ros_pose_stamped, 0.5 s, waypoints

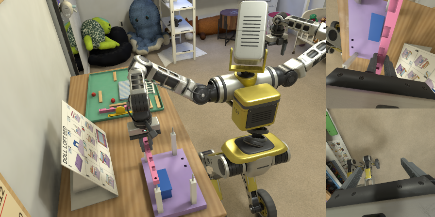R 320 -338 220, 0 0 -100, 0 -100 0, 110. L -182 517 220, 0 0 -100, 0 100 0, 19. Base. Camera -880 575 913, 79 -15 -60, -25 -97 -8
right_pose: {position: {x: 0.3202, y: -0.3382, z: 0.2205}, orientation: {x: 1.000, y: -0.001, z: 0.000, w: 0.000}}
right_gripper: {position: 0.1100}
left_pose: {position: {x: -0.1821, y: 0.5167, z: 0.2201}, orientation: {x: -0.002, y: -1.000, z: -0.002, w: 0.000}}
left_gripper: {position: 0.0192}
base: {forward: 0.0000, left: 0.0000, turn_left: 0.000}

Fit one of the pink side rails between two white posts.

left_pose: {position: {x: -0.1806, y: 0.5159, z: 0.2134}, orientation: {x: -0.007, y: -1.000, z: 0.002, w: 0.002}}
left_gripper: {position: 0.0000}
base: {forward: 0.0001, left: 0.0000, turn_left: 0.000}
